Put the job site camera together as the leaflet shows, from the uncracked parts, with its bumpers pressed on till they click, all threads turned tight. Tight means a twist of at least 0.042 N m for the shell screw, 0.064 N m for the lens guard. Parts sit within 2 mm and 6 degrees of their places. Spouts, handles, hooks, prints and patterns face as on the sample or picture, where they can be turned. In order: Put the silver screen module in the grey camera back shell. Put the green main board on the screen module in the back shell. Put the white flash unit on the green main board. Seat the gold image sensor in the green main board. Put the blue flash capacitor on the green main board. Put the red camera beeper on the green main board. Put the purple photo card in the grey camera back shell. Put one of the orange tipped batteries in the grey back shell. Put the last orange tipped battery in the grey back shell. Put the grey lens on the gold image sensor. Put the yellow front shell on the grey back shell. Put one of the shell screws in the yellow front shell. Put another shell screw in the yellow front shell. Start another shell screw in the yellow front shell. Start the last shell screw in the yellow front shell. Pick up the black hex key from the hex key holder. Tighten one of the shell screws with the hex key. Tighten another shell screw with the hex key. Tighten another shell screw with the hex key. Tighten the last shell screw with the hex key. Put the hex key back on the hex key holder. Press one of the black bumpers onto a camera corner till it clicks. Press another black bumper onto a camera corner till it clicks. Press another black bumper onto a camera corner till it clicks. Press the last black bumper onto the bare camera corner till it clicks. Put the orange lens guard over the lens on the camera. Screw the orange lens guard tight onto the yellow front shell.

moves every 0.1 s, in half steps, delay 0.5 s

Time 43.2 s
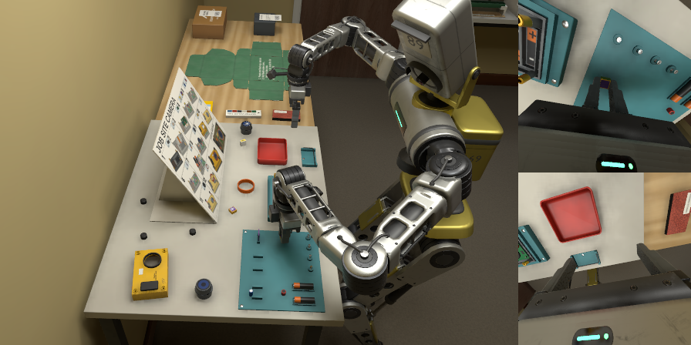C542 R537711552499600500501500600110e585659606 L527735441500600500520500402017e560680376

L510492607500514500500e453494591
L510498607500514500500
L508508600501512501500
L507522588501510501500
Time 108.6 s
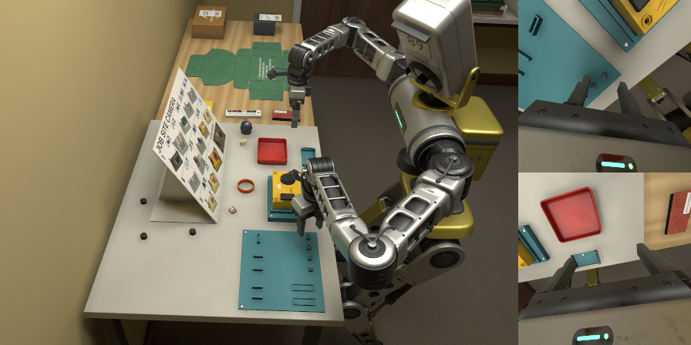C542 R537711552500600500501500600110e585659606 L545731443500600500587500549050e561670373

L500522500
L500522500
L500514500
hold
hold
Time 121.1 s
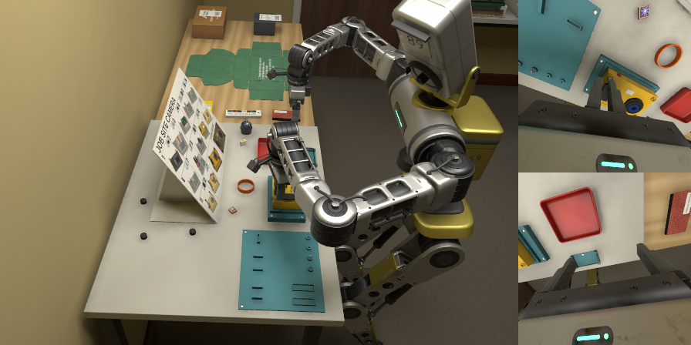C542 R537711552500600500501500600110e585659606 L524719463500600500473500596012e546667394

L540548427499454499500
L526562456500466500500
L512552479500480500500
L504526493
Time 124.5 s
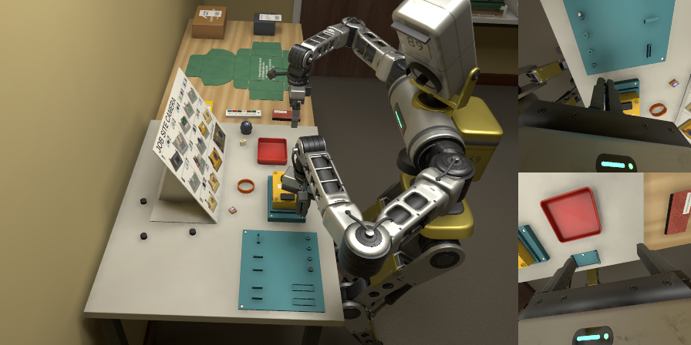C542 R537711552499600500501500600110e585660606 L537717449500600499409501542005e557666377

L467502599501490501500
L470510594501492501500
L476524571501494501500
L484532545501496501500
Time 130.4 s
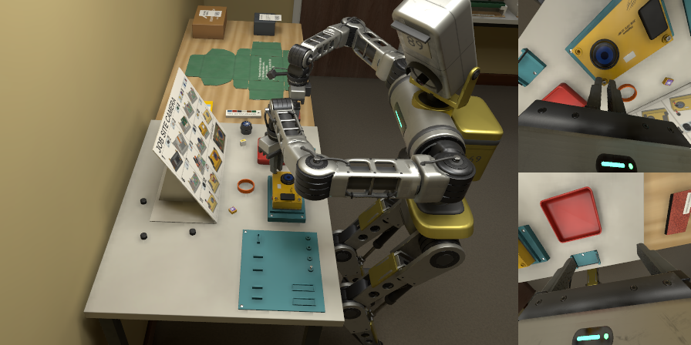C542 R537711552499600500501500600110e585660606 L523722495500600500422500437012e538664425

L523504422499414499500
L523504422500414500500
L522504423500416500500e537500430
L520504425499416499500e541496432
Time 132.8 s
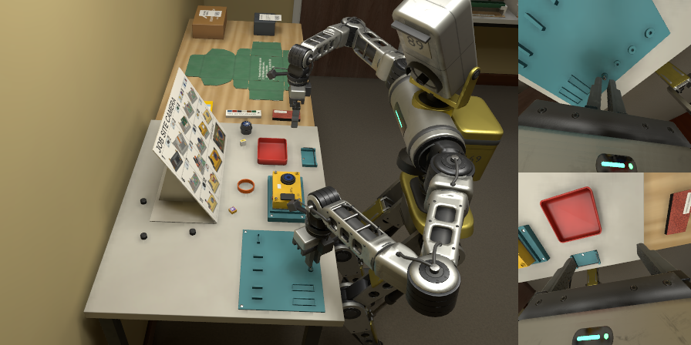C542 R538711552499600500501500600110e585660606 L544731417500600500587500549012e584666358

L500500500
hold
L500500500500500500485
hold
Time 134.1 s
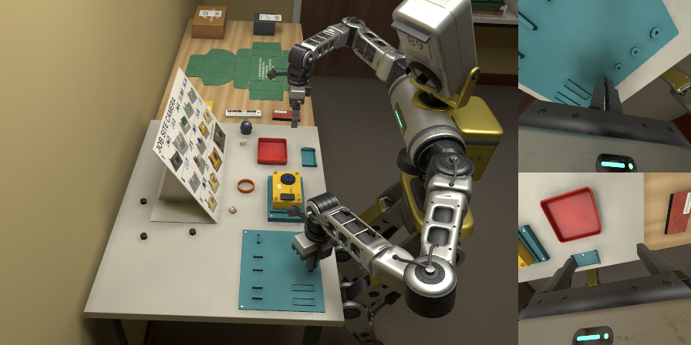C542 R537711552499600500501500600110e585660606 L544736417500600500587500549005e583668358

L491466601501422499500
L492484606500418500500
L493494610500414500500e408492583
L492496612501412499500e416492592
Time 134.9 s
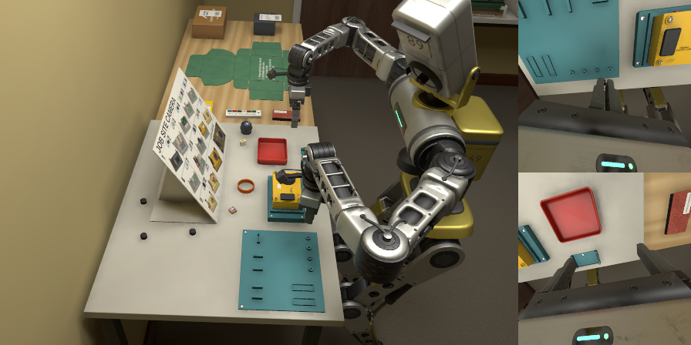C542 R537711552499600500501500600110e585659606 L542716443500600499526501597005e563662371

L492500609500422500500e468498608
L493508605501428501500e477502604
L494524581501444501500e488510578
L495532554501464501500
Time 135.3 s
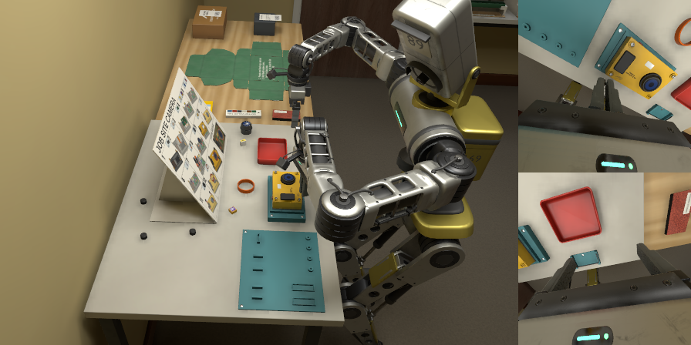C542 R538711552500600500501500600110e585659606 L541716467500600499461500592005e546660393

L498524525500482500500
L499508507
hold
hold
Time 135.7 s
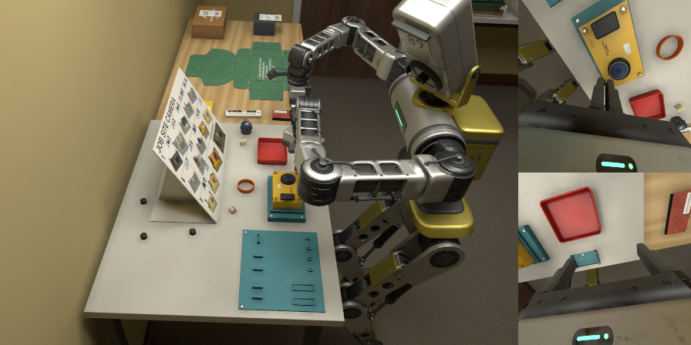C542 R537711552499600500501500600110e585659606 L539716491500600499418500558005e539659416

hold
hold
L500504500
L499508499501498501500
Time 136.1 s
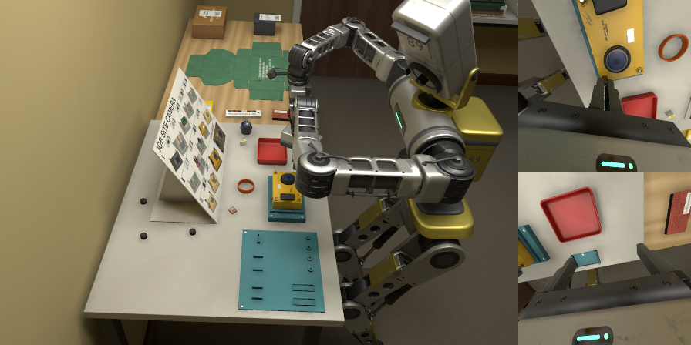C542 R538711552499600500501500600110e585660606 L539721496500600499412500547005e538662424

L499514499
L500516500
L500512500
hold
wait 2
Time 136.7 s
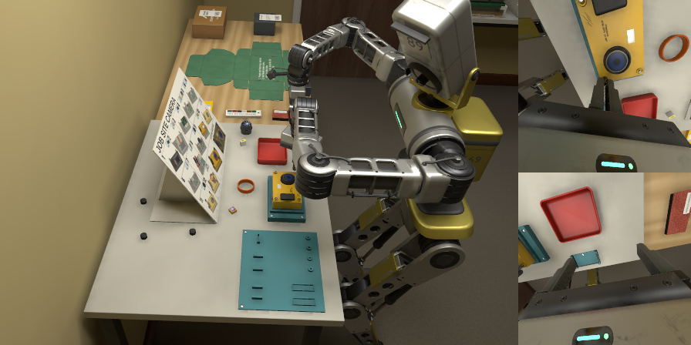C542 R537711552499600500501500600110e585660606 L539722495500600500412500547005e538662423

L499502501
L499504501500508500500
L499504501500550500500
L499502501500594500500
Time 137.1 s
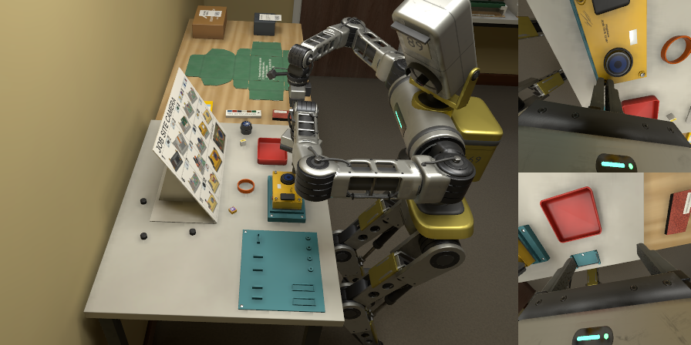C542 R538711552499600500501500600110e585660606 L539724495499600500412500547005e538663423

L499502501500614500500e500496500
L499502501500618500500
L499502501500620500500
L499502501500620500500
L499502501500620500500e500498500
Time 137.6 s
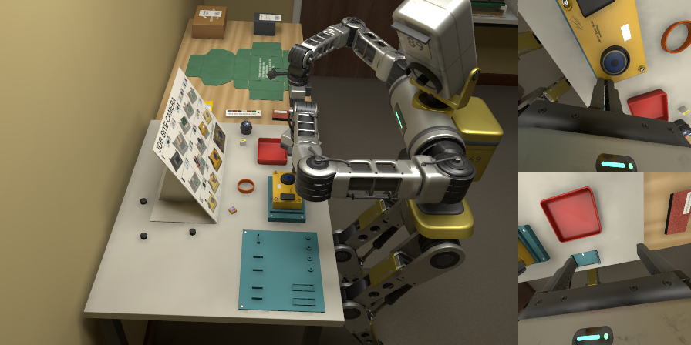C542 R538711552499600500501500600110e585660606 L539724495500600500426500567005e538664423

L499502501500620500500
L499502501500618500500
L499502501500618500500e499496501
L499502501500620500500
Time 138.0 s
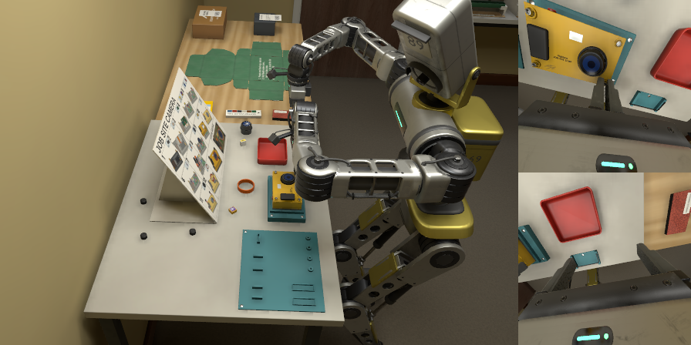C542 R538711552499600500501500600110e585659606 L539724495500600500505500600005e538664424

L497502500500620500500
L497502500500618500500
L497502500501618501500e500500500
L497502500501618501500
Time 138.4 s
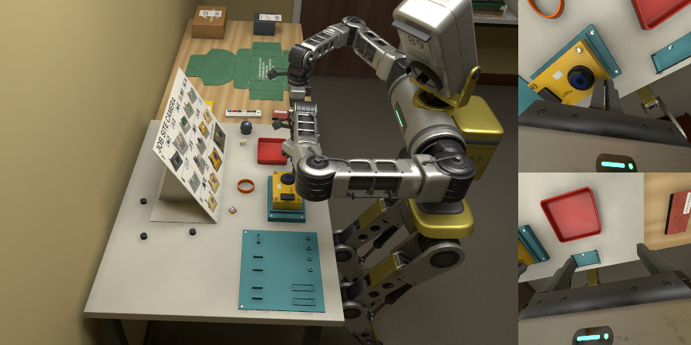C542 R538711551499600500501500600110e585659606 L539724495500600500581500558005e538664424

L497502500500618500500e499496501
L497502500500618500500
L497502500501618501500
L497502500501620501500e499498499
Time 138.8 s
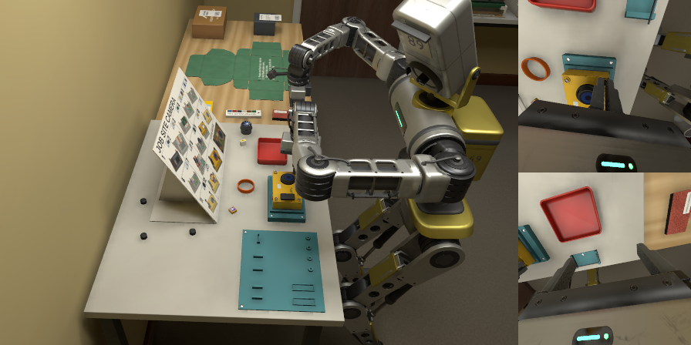C542 R538711552499600500501500600110e585659606 L539724495500600500596500473005e538663424

L497502500501620501500
L497502500500618500500
L497504500500618500500e499500501
L497504500501618501500
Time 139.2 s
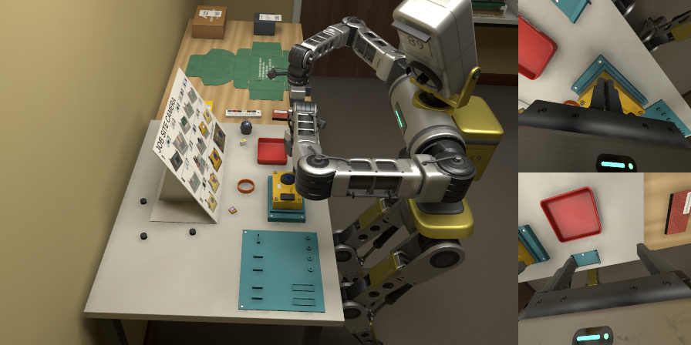C542 R538711552499600500501500600110e585659606 L539724495501600500540499408005e538663424

L497502500501610501500
L499502501500570500500
hold
hold
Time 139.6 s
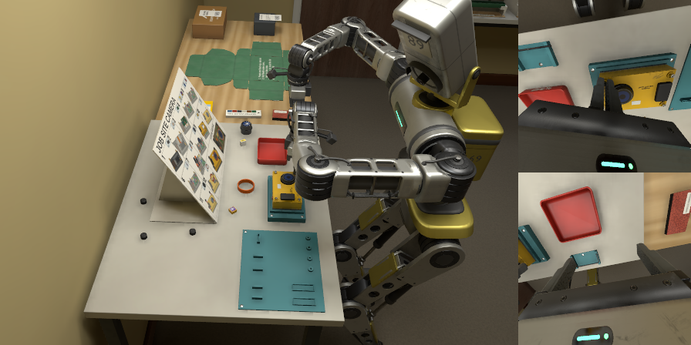C542 R538711552499600500501500600110e585659606 L539724495501600500453500412005e538663424

L499502501501500501500
hold
hold
R500500500500500500460 L499502501500498500510
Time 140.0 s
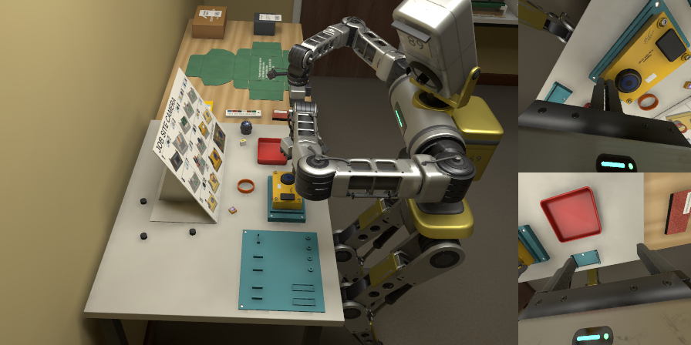C542 R538711552499600500501500600110e585659606 L539724495500600499410500457005e538663424

R500500500500500500460 L499502501500498500507
R500500500500500500460
R500500500500500500460
R500500500500500500460
R500500500500500500484
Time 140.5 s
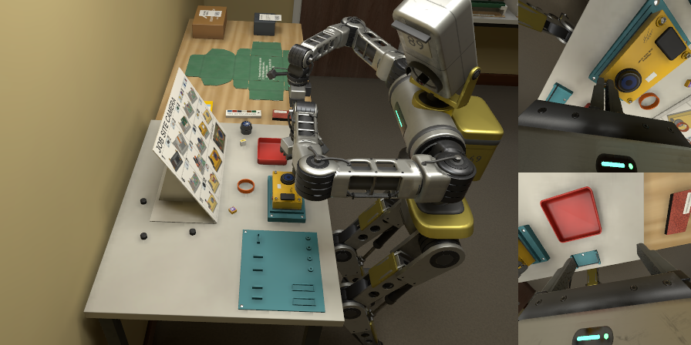C542 R538711552499600500501500600110e585659606 L539724495500600500409500458005e538663424

hold
hold
L500498500
L500488500
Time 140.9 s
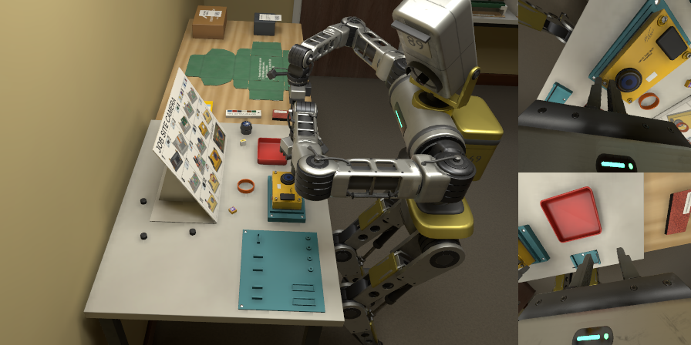C542 R538711552499600500501500600030e585659606 L539725496500600500410500457012e538663424

R501502496499504499500 L500472500500496500500
R512512481499522499500 L500456500500472500500e501468499
R525524469500544500500e491502497 L500444500500444500500
R532530461500562500500e489500495 L500438500500428500500
R533530457500574500500e481502490 L500442500499422501500
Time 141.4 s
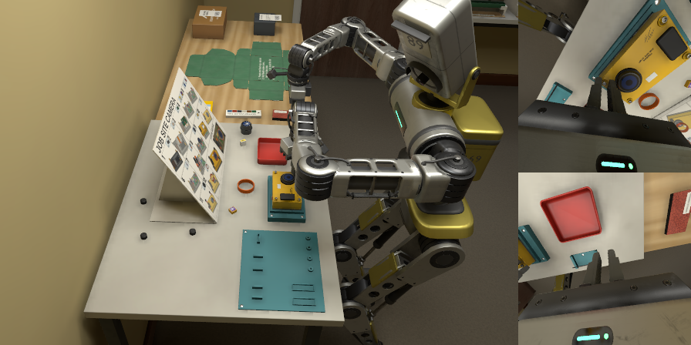C542 R538711552499600500501500600014e585659606 L539725496500600500410500457012e538663424

R532530459500578500500e480510492 L499448499497420500500
R529526461500578500500e479506488 L499446499497418500500
R532528461499580499500 L500448497496418501500
R531528460500580500500 L499452496493420502500
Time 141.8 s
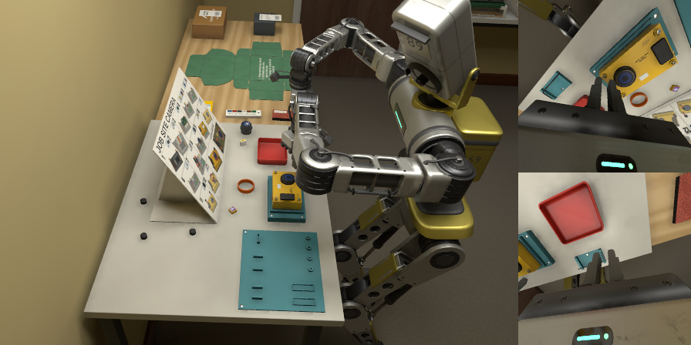C542 R540714548500600500518500598014e584660605 L539716495500600500421500439012e538657423

R531532460500580500500 L494452494492420500500
R529536461500578500500 L491456489491418497500
R526540467500566500500 L486460483489418495500e509470503
R521542473499552501500 L483464480487420493500e509470503
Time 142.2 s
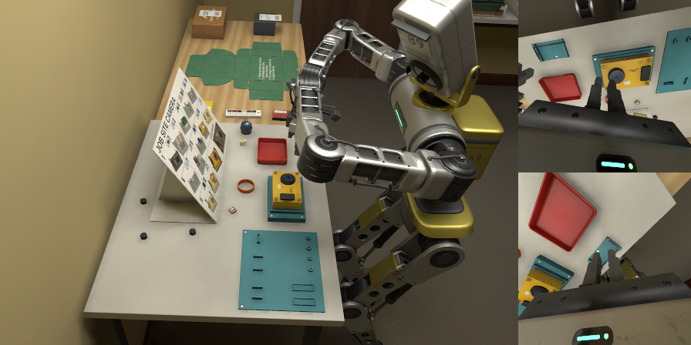C542 R547720539500600500568500573014e580661603 L538703495500600498469498405012e539649424

R511526486497530500500 L480468478487420490500e507478498
R504508496 L477474475487420487500
L474480472487420485500
R500500500 L474484472490420482500
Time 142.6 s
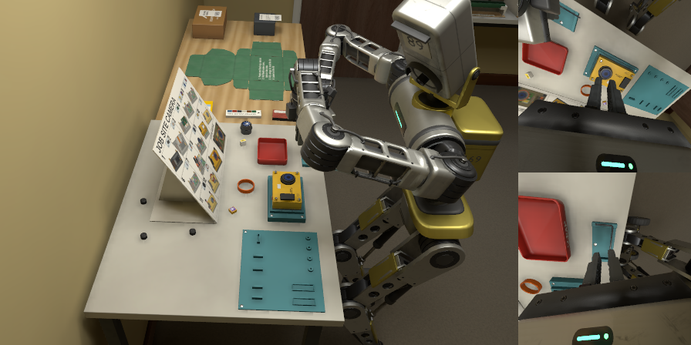C542 R554727530500600500597500523014e573665599 L537693494502600493530493405012e541642425

L471490472493420476500e498506479
L470494474495420473500e498510473
L469494475500420472500e498518465
L467496474504420467500e499528452
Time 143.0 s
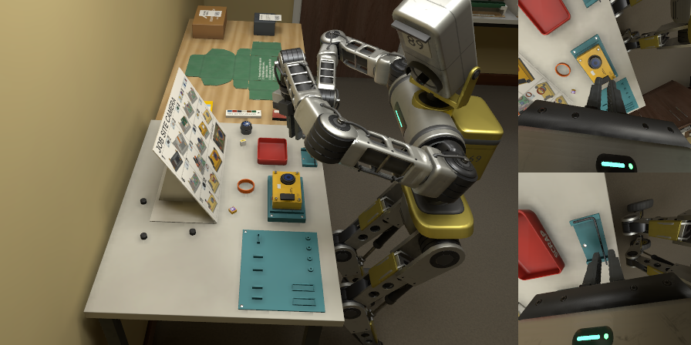C542 R557733527500600499600500498014e570668597 L533686489515598489578481440012e543638425

L463496475511420466500e501530442
L460500478516422466500e505532435
L460510478519430469500
L463518481518440476500
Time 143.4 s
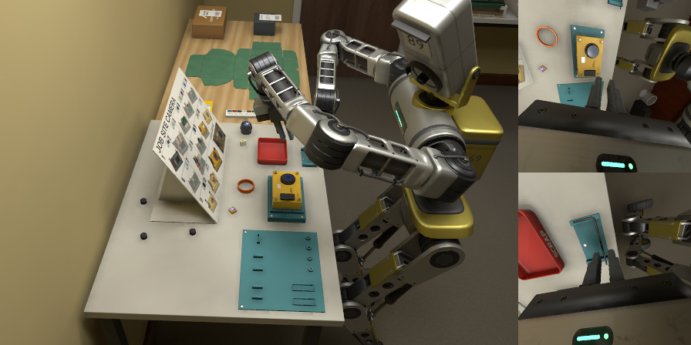C542 R557733527500600499600500498014e570668597 L527683483537593499593463496012e542639421

L479512488513466487500
L494504497504490496500
hold
hold
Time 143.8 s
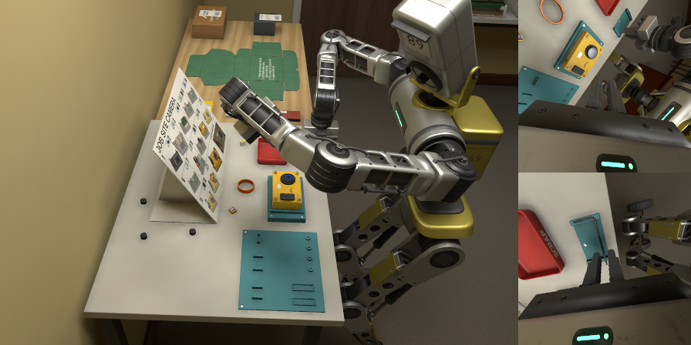C542 R557733527500600499600500499014e570668597 L519682478550580532568440543012e542645409

R499508499
R496518499
R496524499501500501500 L500500500
R499522499
